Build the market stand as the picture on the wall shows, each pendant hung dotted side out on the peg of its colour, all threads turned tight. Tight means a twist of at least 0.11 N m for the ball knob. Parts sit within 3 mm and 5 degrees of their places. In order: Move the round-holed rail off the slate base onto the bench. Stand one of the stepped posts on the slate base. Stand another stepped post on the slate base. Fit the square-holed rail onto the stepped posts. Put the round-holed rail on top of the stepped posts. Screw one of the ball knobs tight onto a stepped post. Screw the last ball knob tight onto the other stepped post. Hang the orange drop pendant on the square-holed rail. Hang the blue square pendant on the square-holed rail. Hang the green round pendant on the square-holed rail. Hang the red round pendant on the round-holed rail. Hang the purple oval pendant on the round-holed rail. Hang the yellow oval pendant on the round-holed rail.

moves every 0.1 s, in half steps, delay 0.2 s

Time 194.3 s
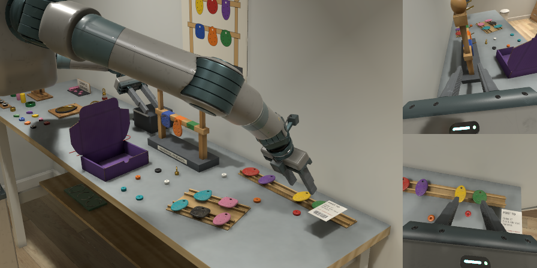C523 R573688582541584536565501424060e504583500 L455676715555550433423500436042e337625736

R531534499
R514524503
R505516505
hold
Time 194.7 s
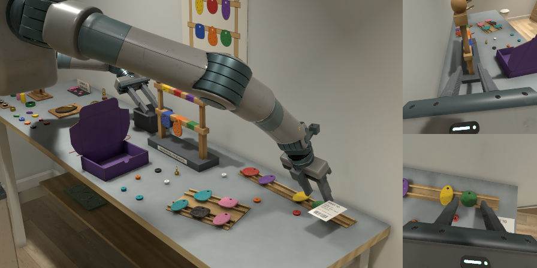C523 R582695580538586533565501424060e509583509 L455677715555550433423500436042e337625736

hold
hold
R498498500
hold
hold
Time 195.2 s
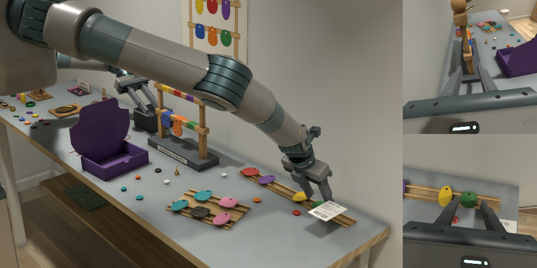C523 R583697581538586533565500424060e509585511 L455676715555550433423500436042e337625736

R500502502
R501506506500498500500
R504516511
R507522514498498500500
R509526514
R510524512
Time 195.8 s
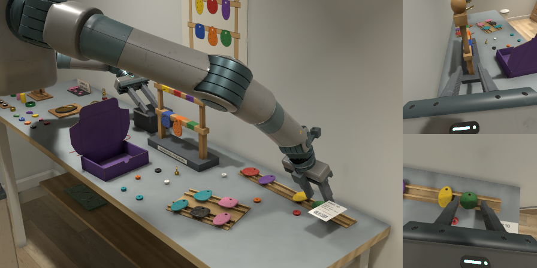C523 R583698582538586533565500424060e510586513 L455676715555550433423500436042e337625736

R507518508
R503510505
R500504502
hold
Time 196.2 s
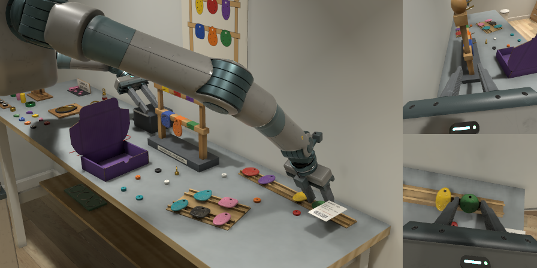C523 R585703584538587533566500425060e510589518 L455677715555550433423500436042e337625736

hold
R498498500
R498498500500500500490
hold
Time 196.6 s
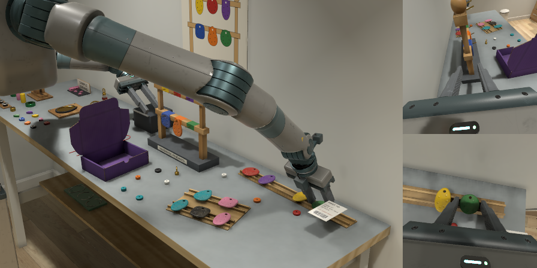C523 R585704584538587533566500425060e511590519 L455676715555550433423500436042e337625736

hold
R498496500500500500494
hold
hold
hold
